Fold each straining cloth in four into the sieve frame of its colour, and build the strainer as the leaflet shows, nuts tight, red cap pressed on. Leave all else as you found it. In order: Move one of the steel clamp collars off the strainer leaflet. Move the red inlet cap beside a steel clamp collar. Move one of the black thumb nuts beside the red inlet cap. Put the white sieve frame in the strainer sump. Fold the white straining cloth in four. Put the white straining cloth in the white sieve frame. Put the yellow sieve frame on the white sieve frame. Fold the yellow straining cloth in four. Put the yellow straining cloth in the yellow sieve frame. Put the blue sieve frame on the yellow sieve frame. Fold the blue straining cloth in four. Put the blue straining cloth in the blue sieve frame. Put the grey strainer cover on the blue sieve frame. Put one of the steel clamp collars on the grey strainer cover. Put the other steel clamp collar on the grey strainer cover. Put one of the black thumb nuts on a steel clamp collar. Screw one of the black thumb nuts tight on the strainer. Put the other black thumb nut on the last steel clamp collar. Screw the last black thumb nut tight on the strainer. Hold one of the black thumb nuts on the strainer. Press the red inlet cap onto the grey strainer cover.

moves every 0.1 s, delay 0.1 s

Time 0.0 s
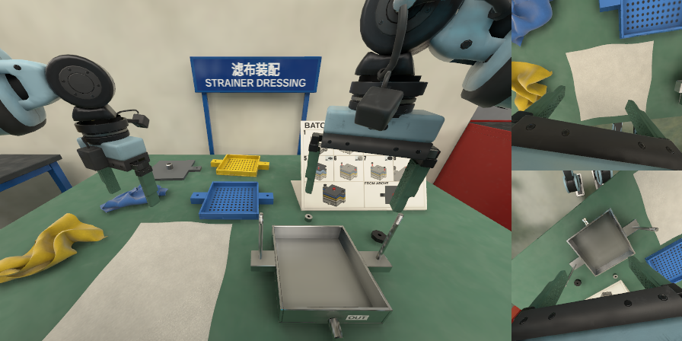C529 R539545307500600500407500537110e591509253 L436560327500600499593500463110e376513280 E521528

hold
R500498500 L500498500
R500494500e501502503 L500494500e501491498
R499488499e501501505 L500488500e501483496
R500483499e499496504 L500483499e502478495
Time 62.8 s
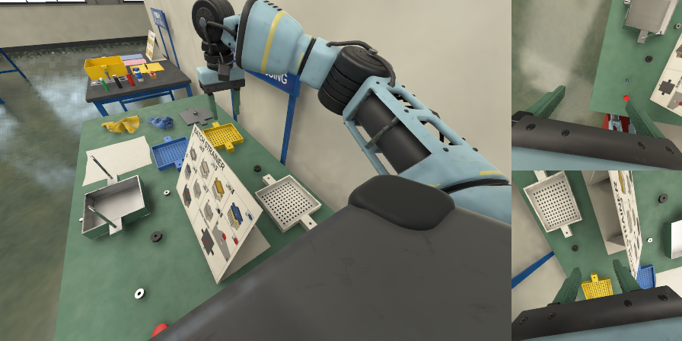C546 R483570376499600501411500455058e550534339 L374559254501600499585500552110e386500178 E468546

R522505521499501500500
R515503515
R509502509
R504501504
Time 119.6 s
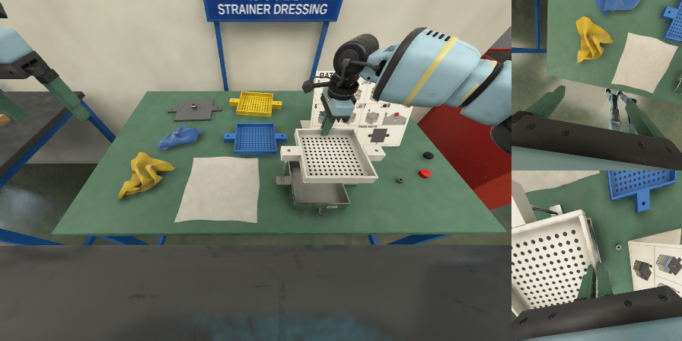C555 R557600356500600499500501600006e606541297 L405557319500600499600500500110e375498248 E500554

R500499500499499500500
hold
hold
hold
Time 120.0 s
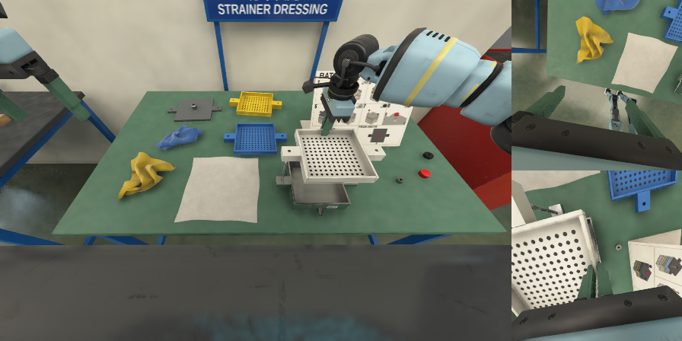C555 R557600356500600499499501600006e606541297 L405557319500600499600500500110e375498248 E500554

R500500499
R500501499
R500501499
R500501499
R500501500
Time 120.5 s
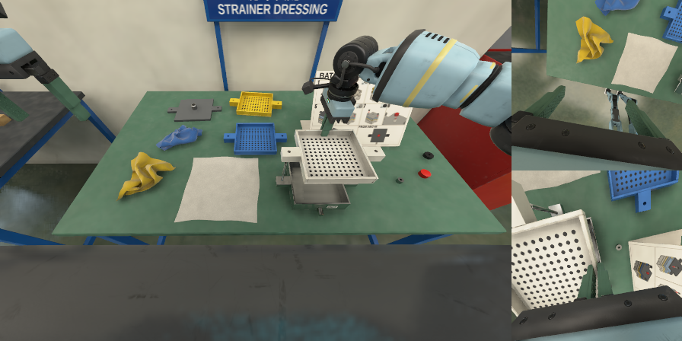C555 R557601356500600499499501600006e606541297 L405557319500600499600500500110e375498248 E500554

R500501500
R499501499
R499501499499501500500
R500501499
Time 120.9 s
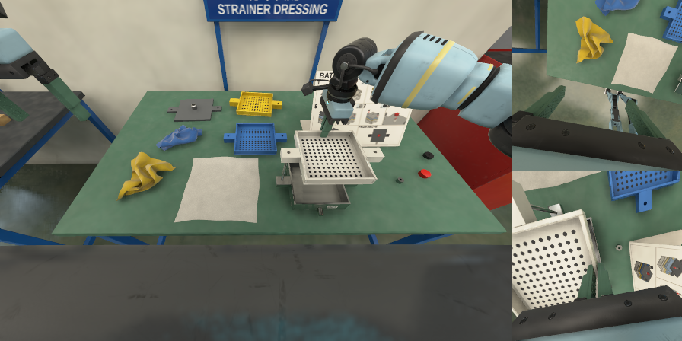C555 R557601355500600499499501600006e606542297 L405557319500600499600500500110e375498248 E500554

R500501500
R500501500
R500501499
R500501499
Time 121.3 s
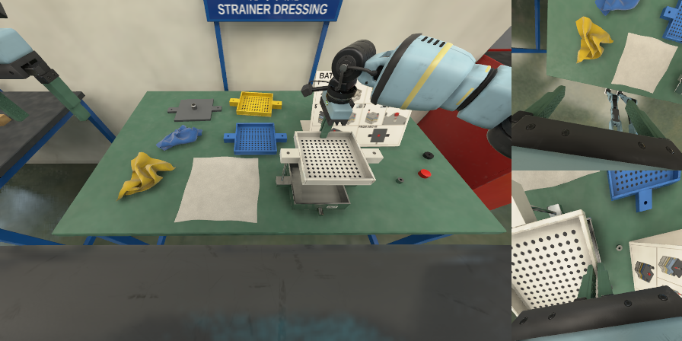C555 R557602356500600499500501600006e606542297 L405557319500600499600500500110e375498248 E500554

R500501499
R500501500
R500501500
R500501499
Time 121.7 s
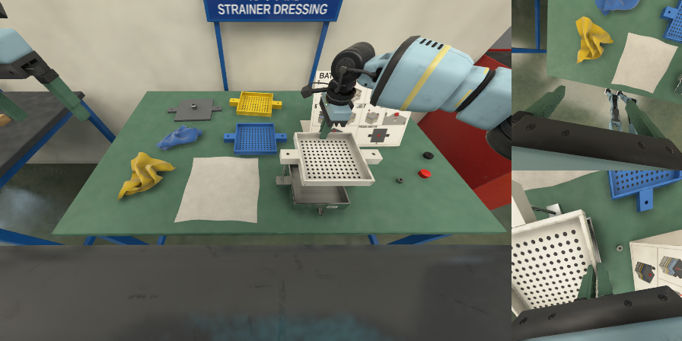C555 R557603356500600499500501600006e606543297 L405557319500600499600500500110e375498248 E500554

R500501499
hold
R500500499
R500500499
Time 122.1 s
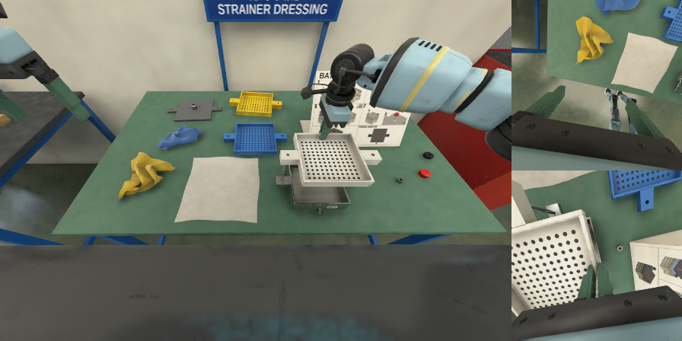C555 R557604355500600499500501600006e606543297 L405557319500600499600500500110e375498248 E500554

hold
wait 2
R500501500
R500504500
R500505499
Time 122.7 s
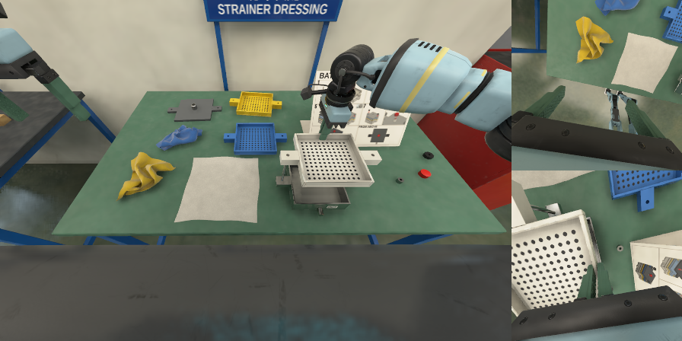C555 R557605356500600499500501600006e606544297 L405557319500600499600500500110e375498248 E500554

R500505499
R500505500
R500505500
R499505500
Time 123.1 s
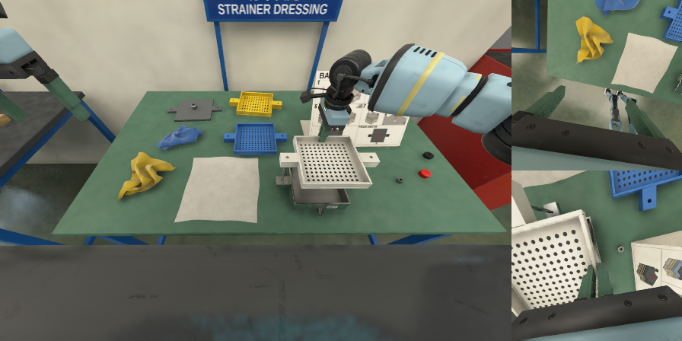C555 R557607356501600498500502600006e605545298 L405557319500600499600500500110e375498248 E500554

R500499500499500500500
R500497500500500501500
hold
hold
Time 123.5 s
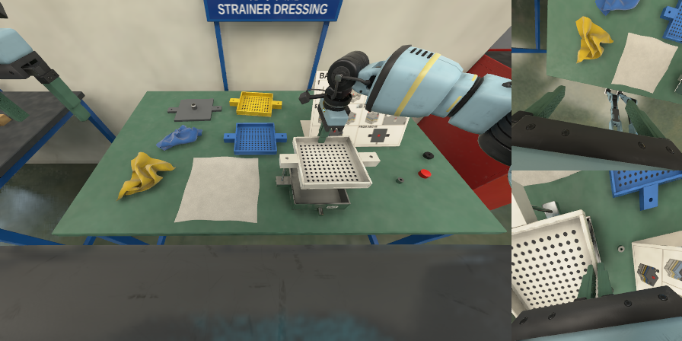C555 R557608356501600498500502600006e606545298 L405557319500600499600500500110e375498248 E500554

hold
hold
hold
R500499499499500501500
hold
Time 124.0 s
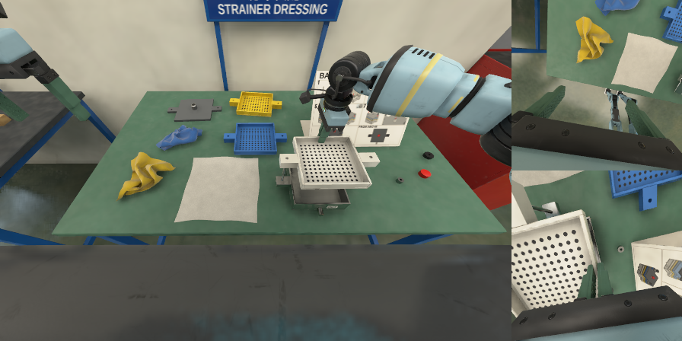C555 R557608356500600499500501600006e606545297 L405557319500600499600500500110e375498248 E500554

R500499499499500501500
R500498499499500501500
R500498500499500501500
R500499500499500501500
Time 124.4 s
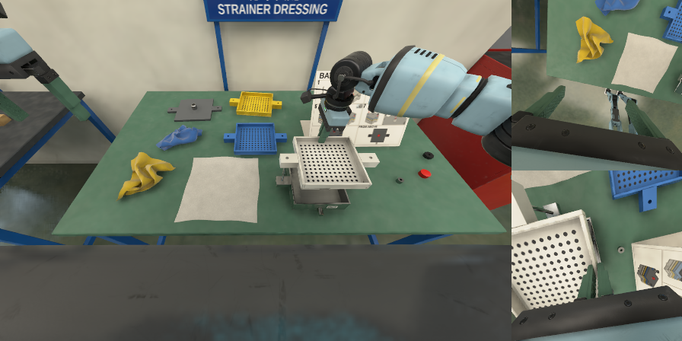C555 R557607355499600499500501600006e606545297 L405557319500600499600500500110e375498248 E500554

hold
R500499499
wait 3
R500500500
hold
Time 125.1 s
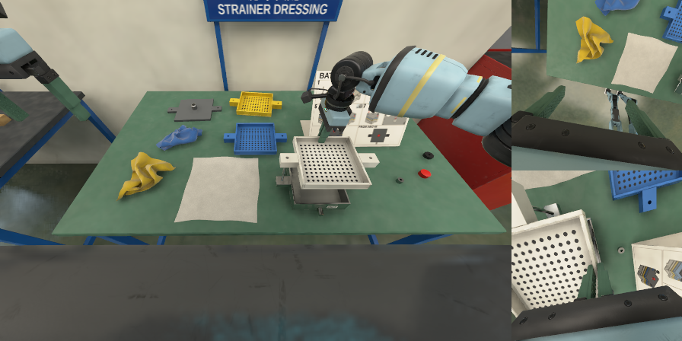C555 R557608355498600499500501600006e607545297 L405557319500600499600500500110e375498248 E500554

R500501499
R500502499
hold
R500501500
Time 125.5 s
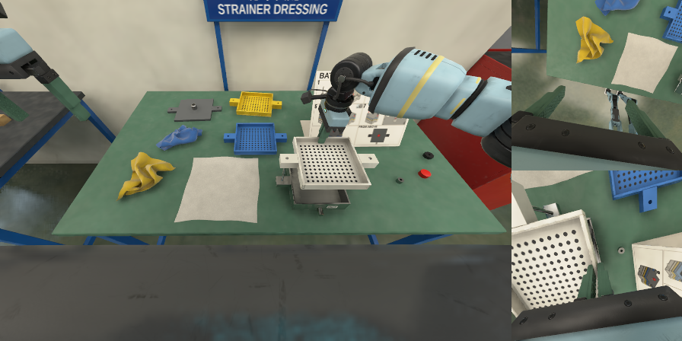C555 R557609355498600499500501600006e607546297 L405557319500600499600500500110e375498248 E500554

R500501500
R500502499
R500502499
hold
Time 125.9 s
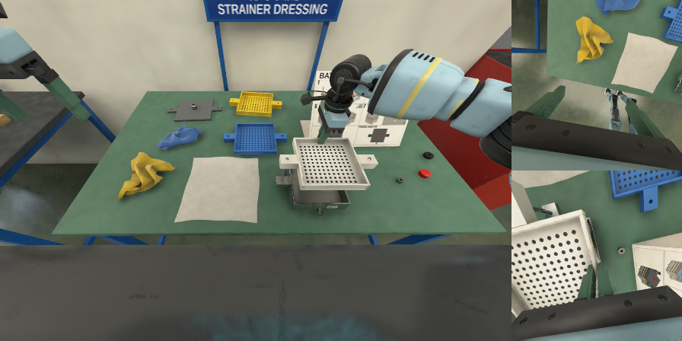C555 R557609355498600499500501600006e607546297 L405557319500600499600500500110e375498248 E500554

R500501500
R500501500
R500502499
R500501499
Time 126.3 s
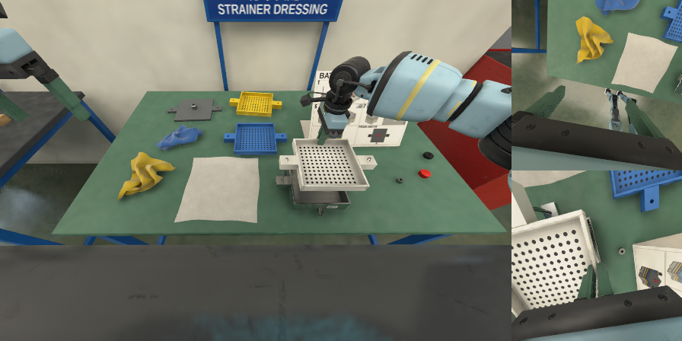C555 R557610356498600499500501600006e607547297 L405557319500600499600500500110e375498248 E500554

R500501499
R500501500
R500502500
hold
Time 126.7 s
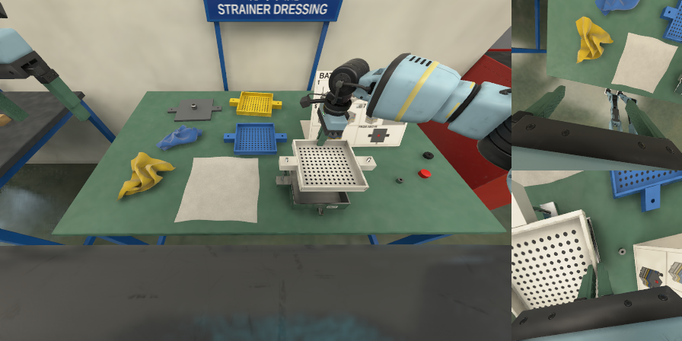C555 R557612356498600499500501600006e606547297 L405557319500600499600500500110e375498248 E500554

R500501499
R500501499
hold
hold
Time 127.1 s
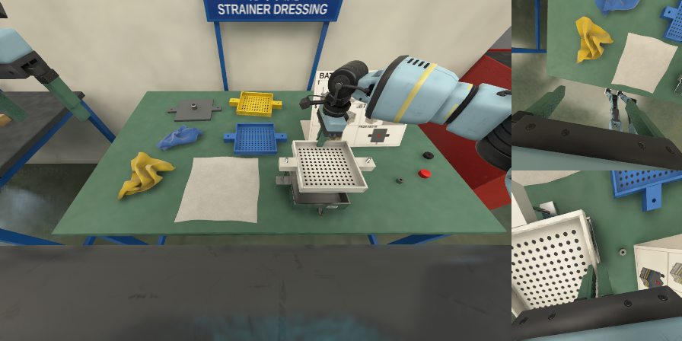C555 R557612355498600499500501600006e606547297 L405557319500600499600500500110e375498248 E500554

hold
R500500500
R500501500
R500502499
R500503499
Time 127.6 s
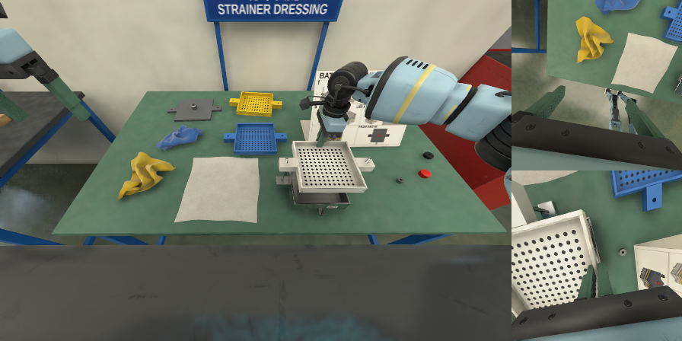C555 R557613355498600499500501600006e606548297 L405557319500600499600500500110e375498248 E500554

R500503500
R500503500
R499502499
R500503499
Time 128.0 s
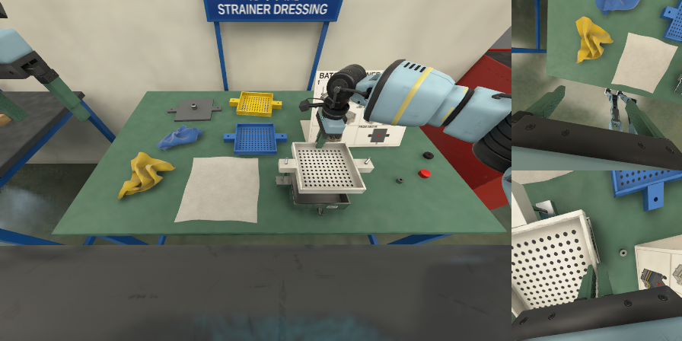C555 R557615356498600499500501600006e606548297 L405557319500600499600500500110e375498248 E500554

R500503499
R500503500
R500502500
R500502499
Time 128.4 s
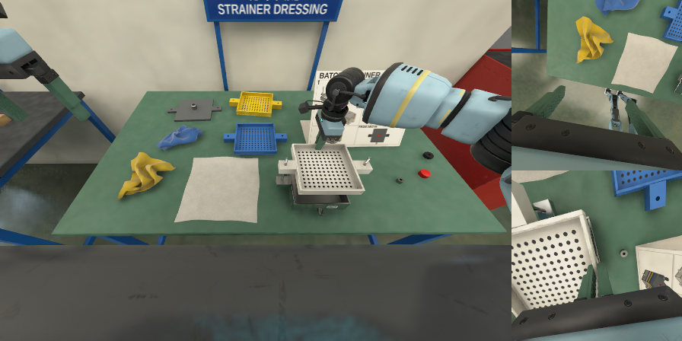C555 R557616356498600499500501600006e606549297 L405557319500600499600500500110e375498248 E500554

R500502499
R500502499
R500502500
R500503500
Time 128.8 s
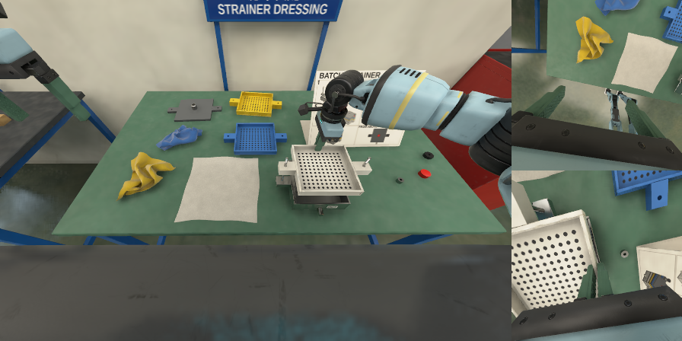C555 R557618355498600499500501600006e606550297 L405557319500600499600500500110e375498248 E500554

R500503500
R499503499
R499502499
R500502499
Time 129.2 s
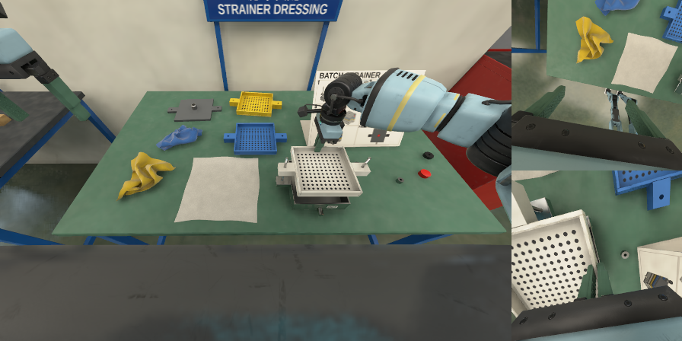C555 R557619355498600499500501600006e606551297 L405557319500600499600500500110e375498248 E500554

R500502500
R500503500
R500503500
R500502499
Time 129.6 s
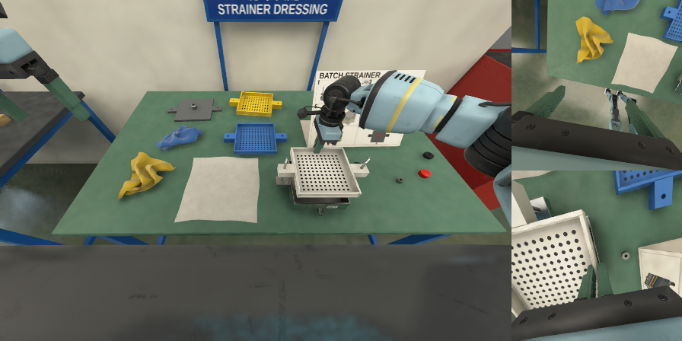C555 R557621355498600499500501600006e606552297 L405557319500600499600500500110e375498248 E500554

R500502499
R500502500
R500503500
R500502500
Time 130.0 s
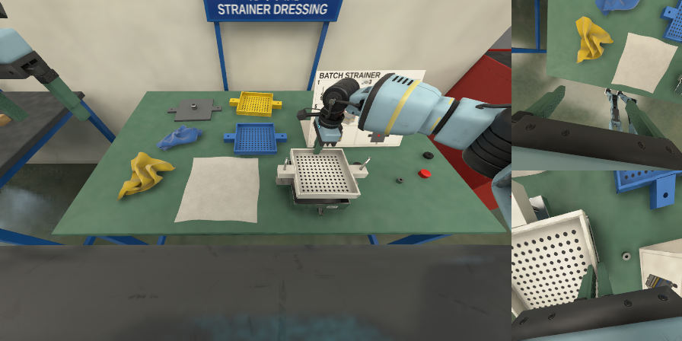C555 R557623356498600499500501600006e605553297 L405557319500600499600500500110e375498248 E500554

R500502499
R500502499
R500503499
R500503500
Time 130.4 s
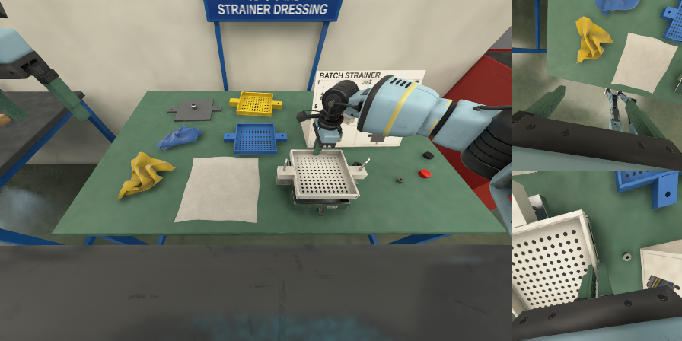C555 R557624355498600499500501600006e605553297 L405557319500600499600500500110e375498248 E500554

R499503500
R499503499
R500502499
R500502500
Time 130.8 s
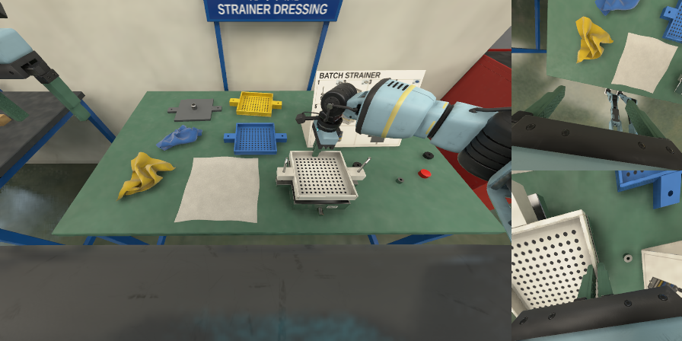C555 R557626355498600499500501600006e605554298 L405557319500600499600500500110e375498248 E500554

R500502500
R500503499
R500503499
R501502500
